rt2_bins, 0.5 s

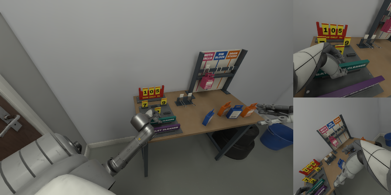R 662 -151 306, 3 86 -50, 99 -9 -10, 104, tips 9 -10 133, 25 112 135, 7 113 135, -11 113 131. L 586 273 52, 49 -46 -73, -68 -73 0, 23, tips 15 -30 134, 25 -69 136, 7 -70 135, -11 -69 132. Base. Head 36 39. Camera 125 50 649, 63 46 -63, 59 -81 0

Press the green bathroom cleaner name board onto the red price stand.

0 128 128 128 128 128 128 0 128 128 128 128 128 128 128 128 128 128 128 128 130 126 124 128 128 128 240 129 123 128 128 136 128 128 134 128 128 130 127 128 128 128 128 128
